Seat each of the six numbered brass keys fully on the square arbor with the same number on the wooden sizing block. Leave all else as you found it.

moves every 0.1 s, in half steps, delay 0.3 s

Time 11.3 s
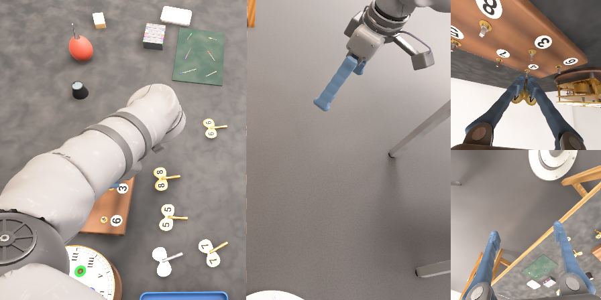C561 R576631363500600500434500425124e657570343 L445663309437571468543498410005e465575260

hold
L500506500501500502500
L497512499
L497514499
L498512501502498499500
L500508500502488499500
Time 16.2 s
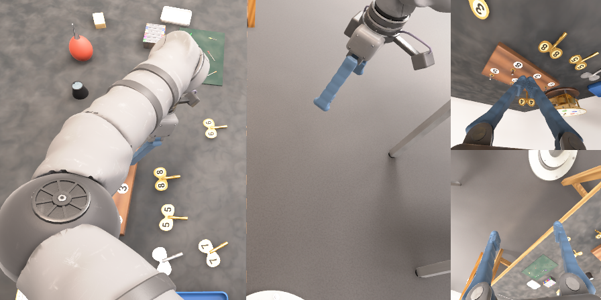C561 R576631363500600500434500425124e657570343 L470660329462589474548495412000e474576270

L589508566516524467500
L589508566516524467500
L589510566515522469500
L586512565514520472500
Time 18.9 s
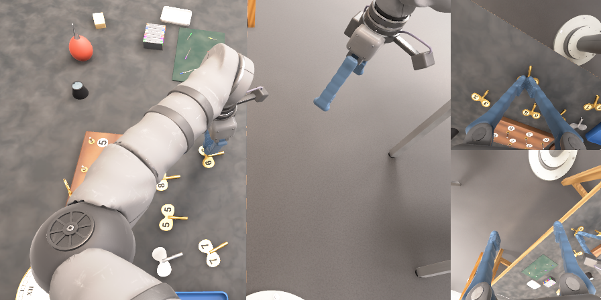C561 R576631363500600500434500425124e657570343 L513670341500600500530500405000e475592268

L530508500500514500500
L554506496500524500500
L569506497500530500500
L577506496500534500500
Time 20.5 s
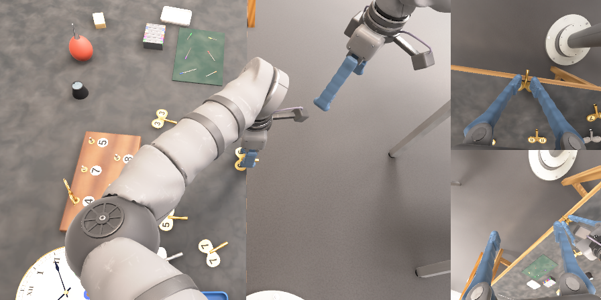C561 R576631363500600500434500425124e657570343 L535672340514599499497500400020e481596272

L511498500498500458500
L510500499498500458500
L511500500500500458500
L509498501500498458500
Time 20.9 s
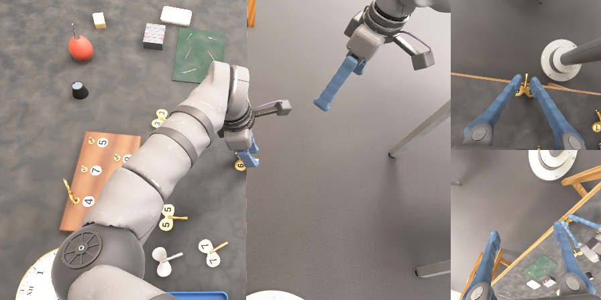C561 R576631363500600500434500425124e657570343 L538671340542591499497500400020e477604264

L507498502499498460500
L504498501499500473500
hold
hold
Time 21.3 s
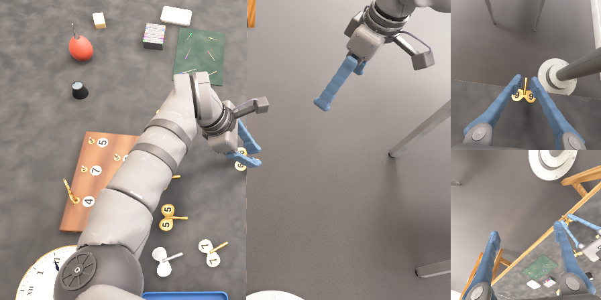C561 R576631363500600500434500425124e657570343 L539671340562579498497500400020e477609262

hold
hold
hold
hold
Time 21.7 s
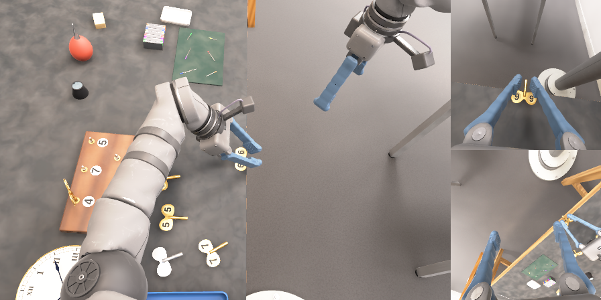C561 R576631363500600500434500425124e657570343 L540671340571571498497500400020e478612261

hold
L502508499
L503516497500498500500
L503518497
L502514499
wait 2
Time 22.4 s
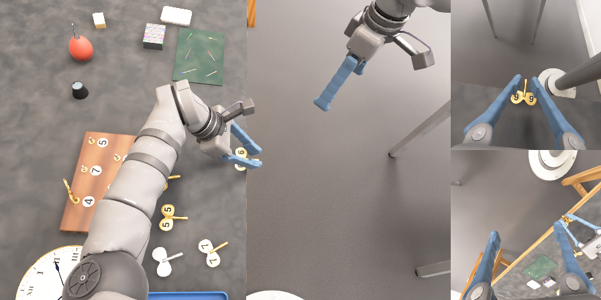C561 R576631363500600500434500425124e657570343 L540673340571571498497500400020e478613260

hold
L500500500500500500480
hold
hold
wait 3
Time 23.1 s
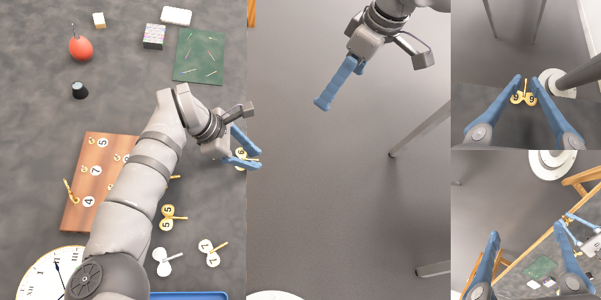C561 R576631363500600500434500425124e657570343 L540674340571571498498500400020e479614260

hold
hold
L497484499498496511500
L492470496493492524500
L480460490491490535500
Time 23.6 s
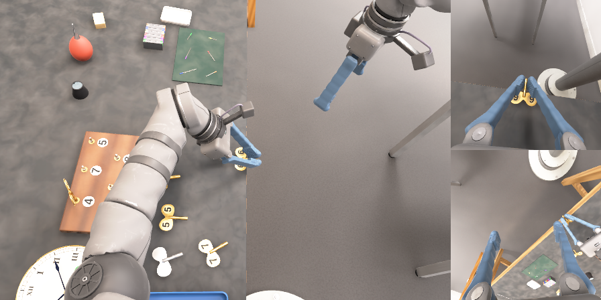C561 R576631363500600500434500425124e657570343 L540674340571571498498500400006e479614260

L462466482490490539500
L443476471489490540500
L426486464489490542500e466454488
L420490460489490540500
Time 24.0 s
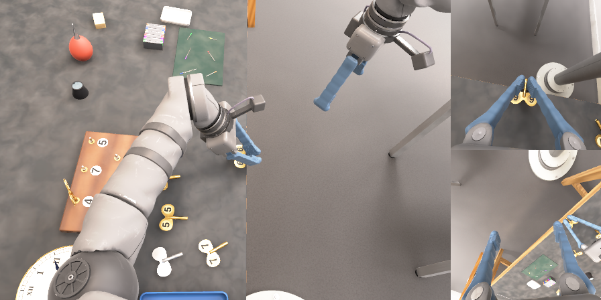C561 R576631363500600500434500425124e657570343 L537668338557582499504496400006e474606260

L418492459489490542500
L416492459489490542500
L417492457489490542500
L417490457489490542500
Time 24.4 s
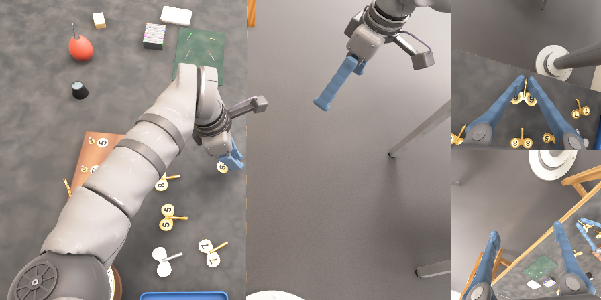C561 R576631363500600500434500425124e657570343 L523666331534594496512492401006e468598257

L417490457489488542500
L416490459487488543500
L416490459487488543500
L418490459487490543500
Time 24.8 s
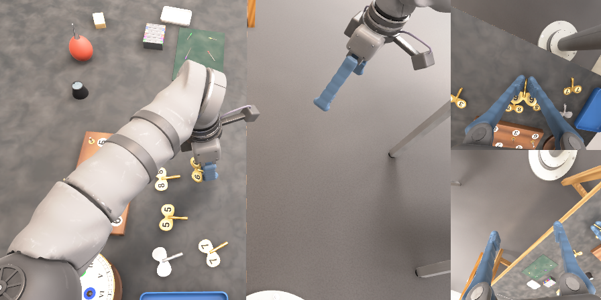C561 R576631363500600500434500425124e657570343 L510665325512599493520490403006e464591256

L417488457489490542500
L417488457489490542500
L417488457489488542500
L418488459487488543500e503472508
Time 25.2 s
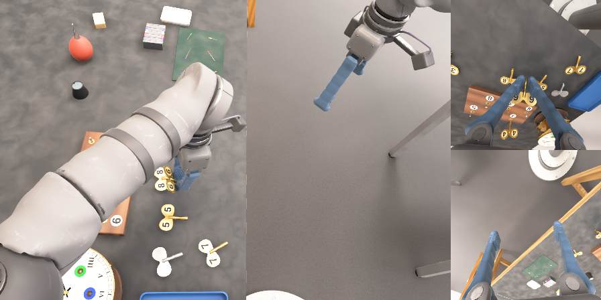C561 R576631363500600500434500425124e657570343 L495663317487598486530490405006e462583255

L420488458487490543500
L420488458489490542500
L420488458489490542500
L420490460489488540500e515464520
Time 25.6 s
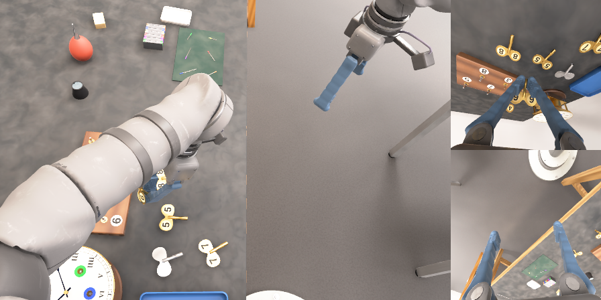C561 R576631363500600500434500425124e657570343 L478661308461589477540494409006e462575256

L427498462490490537500
L451514475493492528500
L474530486
L490528495
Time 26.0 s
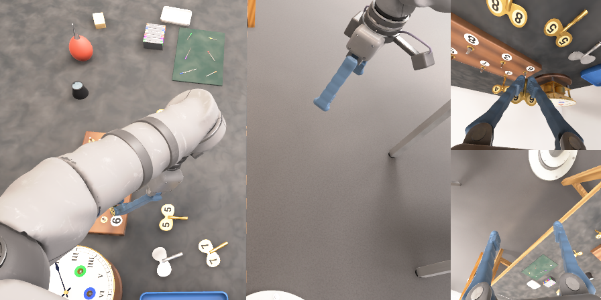C561 R576631363500600500434500425124e657570343 L464659301443575468547499412006e463570258

hold
hold
hold
hold
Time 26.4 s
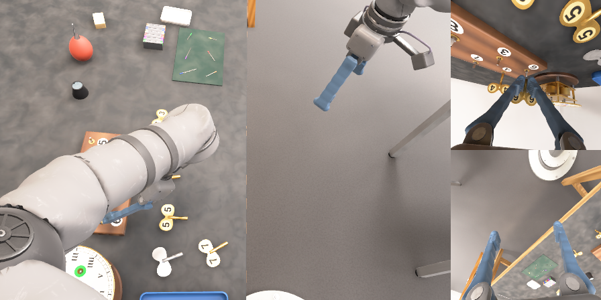C561 R576631363500600500434500425124e657570343 L460663299438571466549500413006e465572260

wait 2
L500504500
L501510502501500502500
L501512502
L500510500501502502500
L500506500500514500500
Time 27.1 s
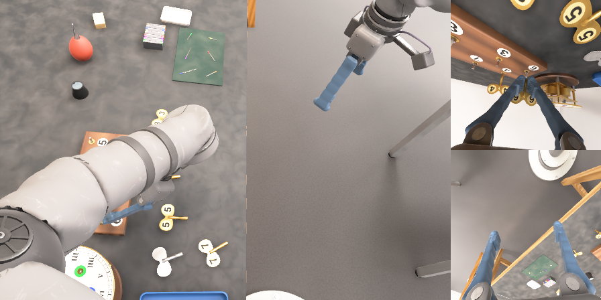C561 R576631363500600500434500425124e657570343 L460664299438571466549501413006e465573260

L500508500499524498500
L499508498499532498500
L497508499499534498500
L497508499499536498500
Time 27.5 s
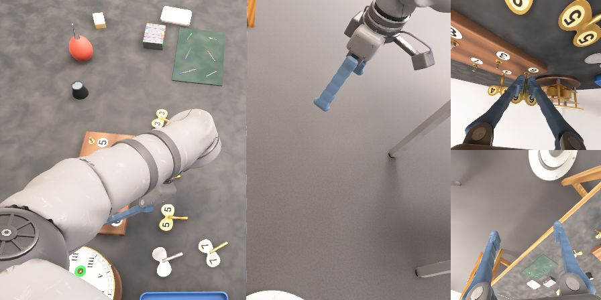C561 R576631363500600500434500425124e657570343 L460665299436570469545501411006e465573261

L497506499497534499500
L497506499497534499500
L499504498500532500500
L499502498500522500500
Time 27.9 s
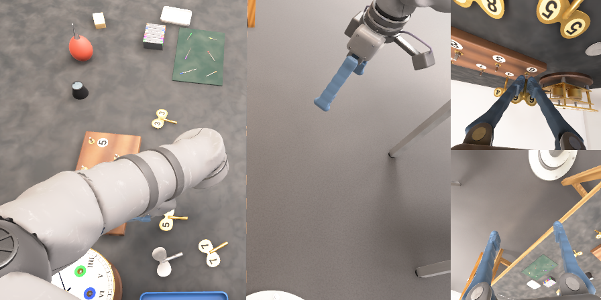C561 R576631363500600500434500425124e657570343 L460665299431571485522501402006e462570257

hold
hold
hold
L499504498
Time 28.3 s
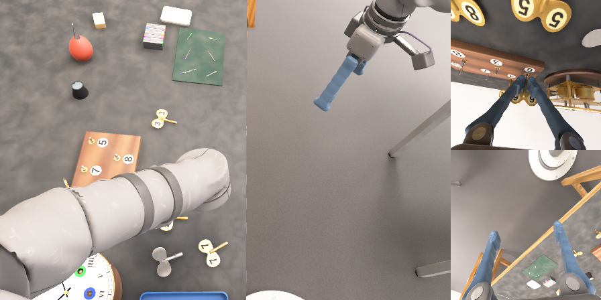C561 R576631363500600500434500425124e657570343 L460665299429571495508501400006e460569254

L499508498500494500500
L499512498500490500500
L499516498499488498500
L499520498
L499524498499500498500
L499524498499506498500
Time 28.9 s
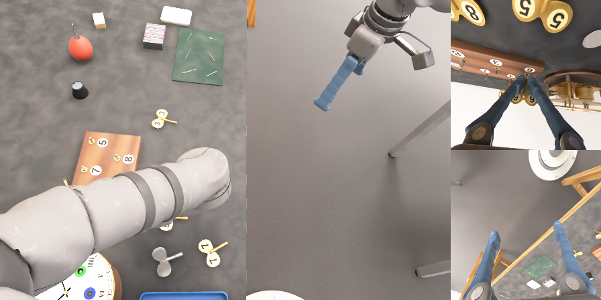C561 R576631363500600500434500425124e657570343 L460665299429570493510501401006e461569255

L499524498
hold
hold
hold
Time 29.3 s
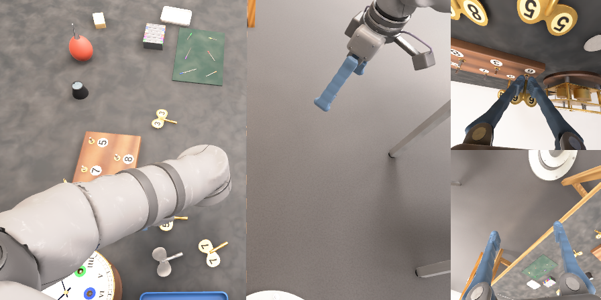C561 R577630363500600500434500425124e657570343 L460666299429570493512502401006e461570256

hold
L499512496500502494500
L497510497504506486500
L497510497505510483500
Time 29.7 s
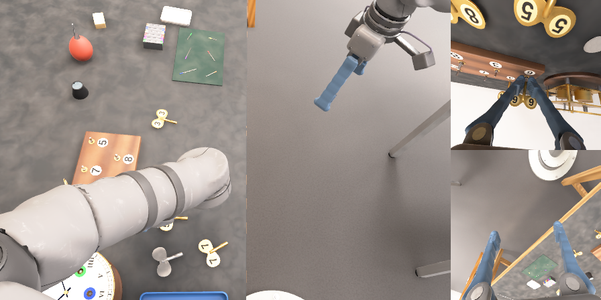C561 R577630363500600500434500425124e657570343 L460667299429570493511501401006e461570256

L497510497505512490500
hold
L497506497499500498500e495510491
L499506496499494498500
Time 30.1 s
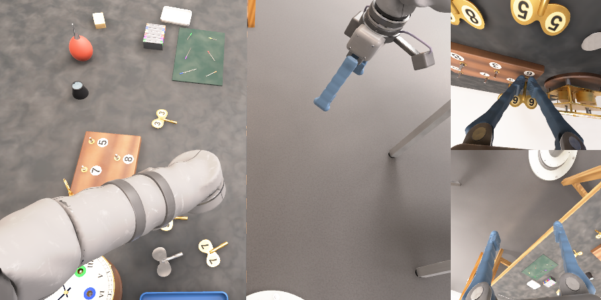C561 R576631363500600500434500425124e657570343 L460668299434575498507503400006e458570251

hold
L497504497
hold
hold
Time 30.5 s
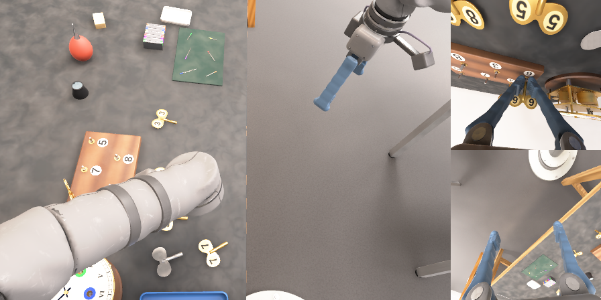C561 R576631363500600500434500425124e657570343 L460668299434575498507504400006e457571249

L499502498500500500510
L500500500500500500507
hold
L500500500500500500500
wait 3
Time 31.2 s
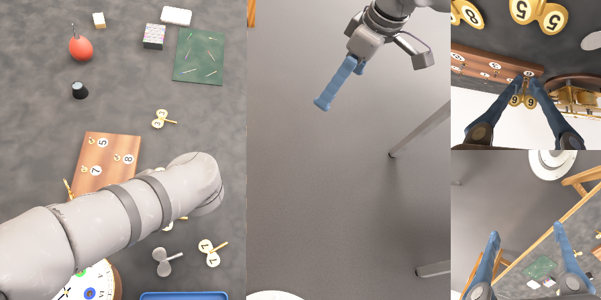C561 R576631363500600500434500425124e657570343 L460668299434575498507504400013e457571249

hold
L501496502
L501492502500500500487
hold
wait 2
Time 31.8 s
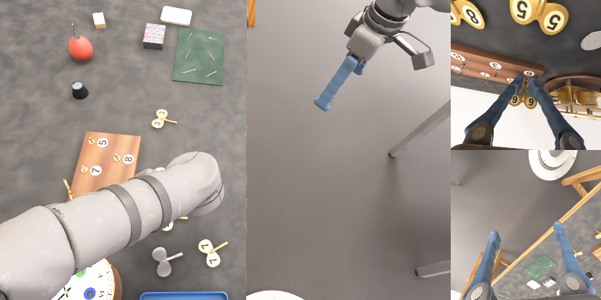C561 R576631363500600500434500425124e657570343 L460667299434575498507504400013e457571249

L500500500
hold
hold
hold
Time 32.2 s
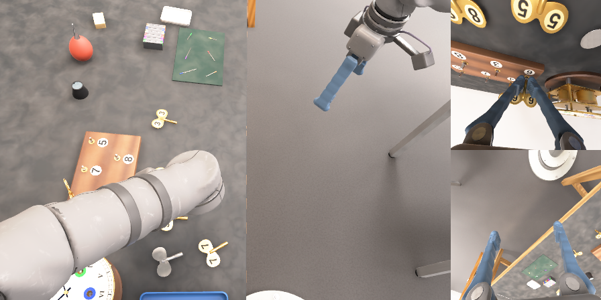C561 R576631363500600500434500425124e657570343 L460667299434575498507504400006e457571249

L499502498500498500500
L499506496500496500500
L497510497502492499500
L499514496502490499500
L499514496500490500500
L499514496500496500500
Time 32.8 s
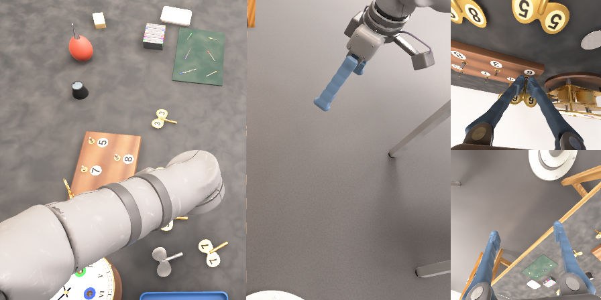C561 R576631363500600500434500425124e657570343 L460667299434575497509504400006e457571249

L499514496499504498500
hold
hold
L499506498500500500510
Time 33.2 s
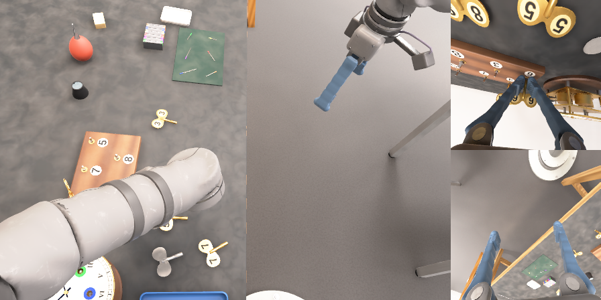C561 R576631363500600500434500425124e657570343 L460668299434575496512505401006e458572250

L500502500500500500507
L500500500
L500500500500500500500
hold
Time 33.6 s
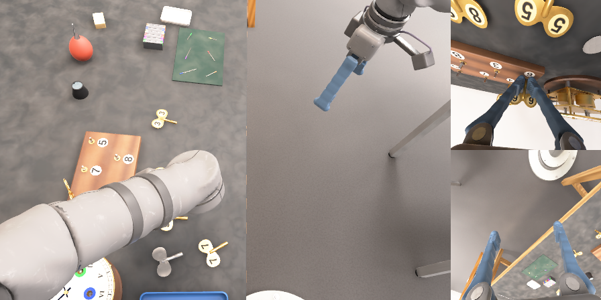C561 R576631363500600500434500425124e657570343 L460668299434575497510505401006e458572250

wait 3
L500498500
L500494500500500500487
L500494500
hold
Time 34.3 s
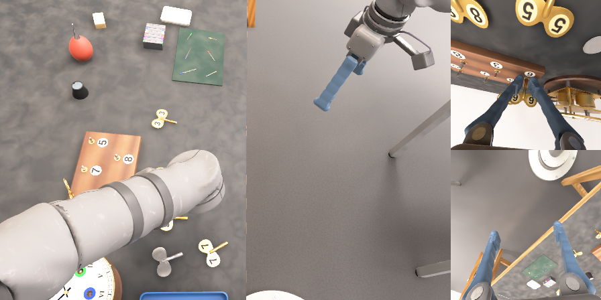C561 R576631363500600500434500425124e657570343 L460668299434575497510505401013e458572250

hold
hold
hold
L500500500498502501500
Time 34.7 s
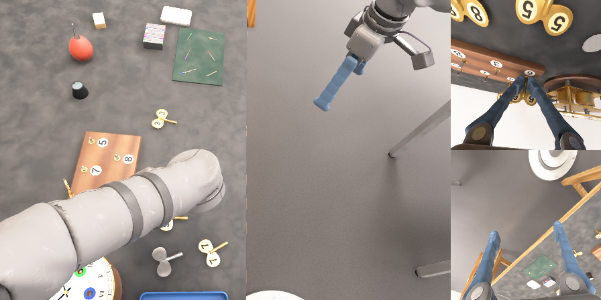C561 R576631363500600500434500425124e657570343 L460667299434575497510505401005e458571250

L499504498497506499500
L499508496497508499500
L498510494497510499500
L498510494497510499500
L498510494497504499500
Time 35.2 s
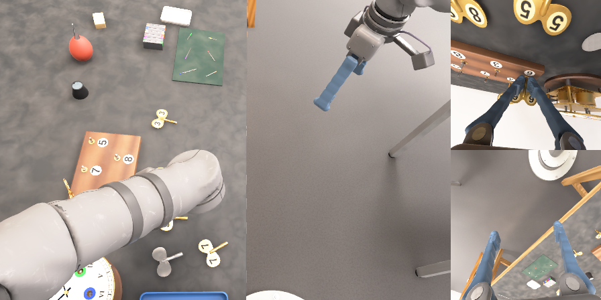C561 R576631363500600500434500425124e657570343 L460667299434575498508504400005e457571249

L499510496497498499500
L499510496499494498500
L499510496499496498500
hold
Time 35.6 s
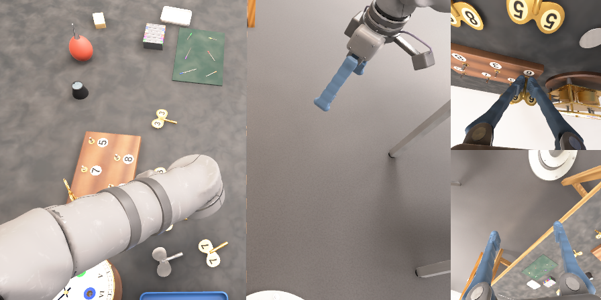C561 R576631363500600500434500425124e657570343 L460667299434575500504504400006e457570249

hold
L499506498499500498510
L500504500499500498509
L500502500
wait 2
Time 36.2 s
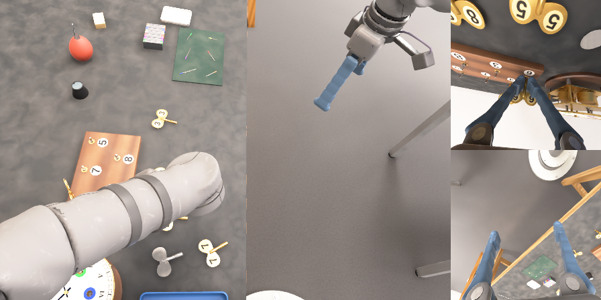C561 R576631363500600500434500425124e657570343 L460667299434575499506503400006e457571249

hold
hold
hold
hold
L517494500
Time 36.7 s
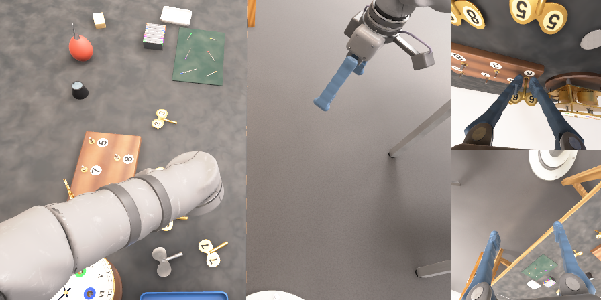C561 R576631363500600500434500425124e657570343 L460667299435576499506503400015e457571249

L534488501
L551472501501498497500
L557462499503494490485
L566460494505486479500
L570470488507482472500
L569486480508480468500
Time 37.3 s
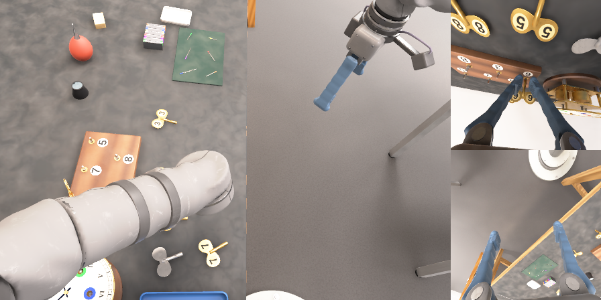C561 R576631363500600500434500425124e657570343 L465665299435576499506504400015e459569251

L567500474507478466500
L567508472507478466500
L567510474507478466500
L567510472509478465500
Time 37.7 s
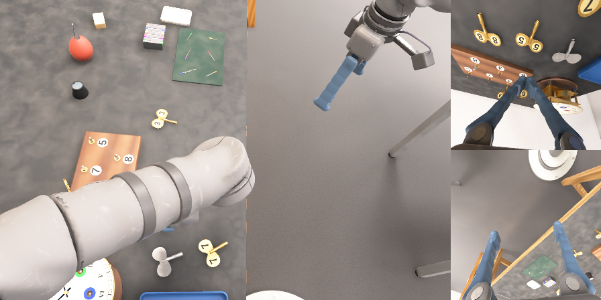C561 R576631363500600500434500425124e657570343 L479660297450586496518506402000e456569247

L567510472509478465500
L567510472509478465500
L569510474509478465500
L571512473507478466500
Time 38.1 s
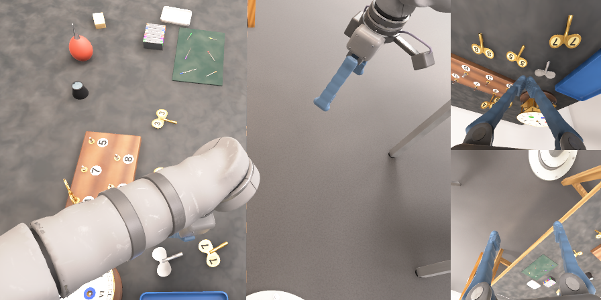C561 R576631363500600500434500425124e657570343 L492661292470595495533506406000e453575240

L569516472508480468500
L560520477505486477500
L546522480504492486500
L528518488
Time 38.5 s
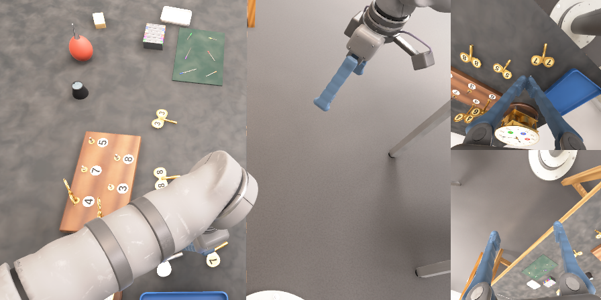C561 R576631363500600500434500425124e657570343 L504663287491600498547502412000e450582232

hold
hold
hold
hold
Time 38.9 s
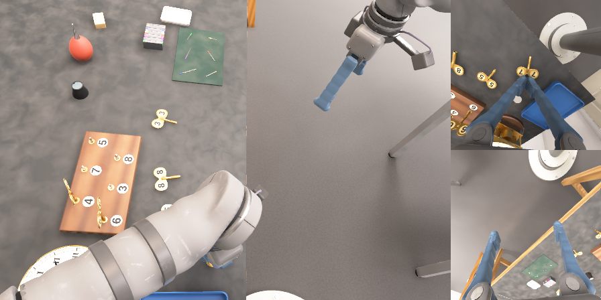C561 R576631363500600500434500425124e657570343 L512667284499600500551500414000e450586231

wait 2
L508508506
L517518511
L520528514499500498500
L518530510
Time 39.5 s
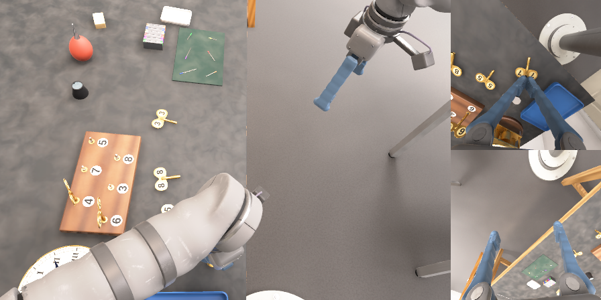C561 R576631363500600500434500425124e657570343 L512667284499600500551500414000e450586231

L513530506
L510526503502502499500
L513516502502510499500
L523508498502520499500e509510514
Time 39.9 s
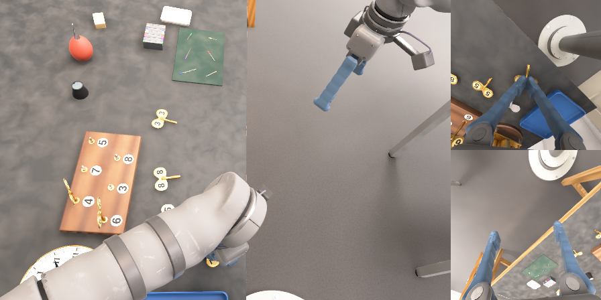C561 R576631363500600500434500425124e657570343 L516672286500600499551499414000e453589235

L534506499500532500500e513510525
L539506497500538500500
L541506496500542500500
L544506497500542500500
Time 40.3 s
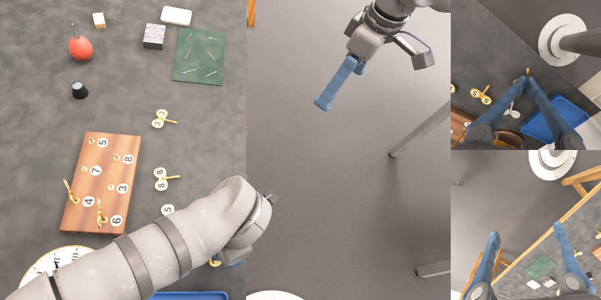C561 R576631363500600500434500425124e657570343 L518674286500600500544500410000e453590236

L544506497497542499500
L544506497497540499500
L537506498499536498500
L530504496500530500500
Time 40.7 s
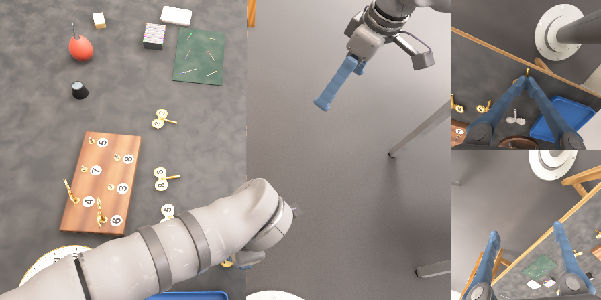C561 R576631363500600500434500425124e657570343 L526674286500600500517500402000e457590244

L520498497500520500500
L512492498499510496514
L508490499499502485500
L510492499498500471500
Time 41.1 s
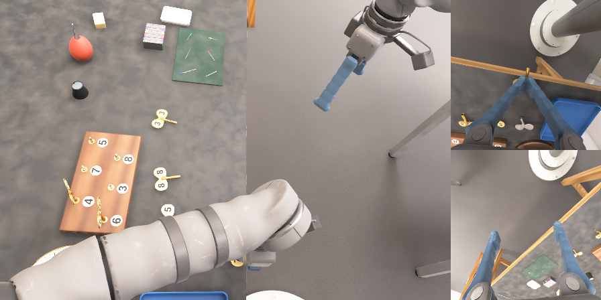C561 R576631363500600500434500425124e657570343 L531674286500600500499500400000e459590248

L513494500499500462500
L513496500498500458500
L511496500500500458500
L511496500500500458500
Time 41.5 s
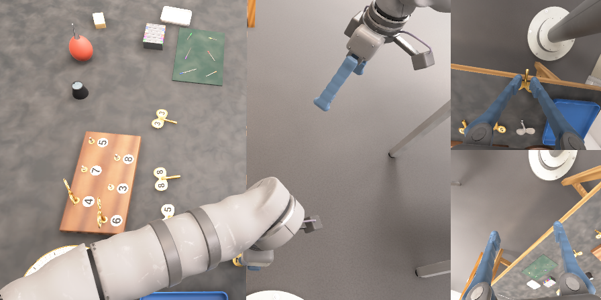C561 R576631363500600500434500425124e657570343 L534672286511599499497500400020e457590245

L511496500500500458500
L511498500498500458500
L510500499497498456500
L510500499499498456500
